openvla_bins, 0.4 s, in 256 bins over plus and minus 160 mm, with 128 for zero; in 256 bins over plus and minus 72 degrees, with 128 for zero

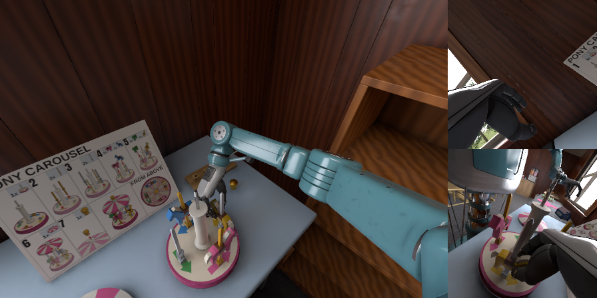R -19 179 602, 21 87 45, -73 45 -52, 15, tips 15 32 124, 21 61 125, 4 62 125. L -573 260 284, -50 30 81, 59 81 6, 38, tips 15 -20 125, 21 -74 126, 4 -74 126. Base. Head -22 41. Camera 639, 0 -75 -66

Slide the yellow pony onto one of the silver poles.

128 128 128 128 128 128 48 127 115 132 128 137 131 128 132 129 128 128 128 128 128 128 101 128 128 128 128 128 128 128 128 128 128 128 128 128 128
